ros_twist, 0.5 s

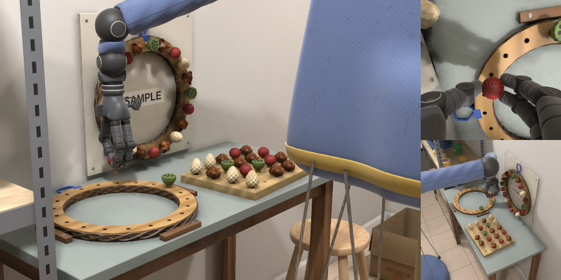R 813 24 91, -3 2 -100, -98 21 3, 24, tips 0 -23 176, 15 23 178, -15 23 178. Base. Camera -429 1027 546, 65 -72 -25, -75 -67 0

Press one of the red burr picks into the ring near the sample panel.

twist: {linear: {x: 0.001, y: 0.000, z: -0.040}, angular: {x: 0.00, y: 0.00, z: 0.00}}
gripper: {position: 0.009}
thumb: {thumb_x: 0.000, thumb_y: 0.000, thumb_z: 0.000}
index: {index_x: 0.000, index_y: 0.000, index_z: 0.000}
middle: {middle_x: 0.000, middle_y: 0.000, middle_z: 0.000}
cmd_vel: {linear: {x: 0.000, y: 0.000}, angular: {z: 0.000}}
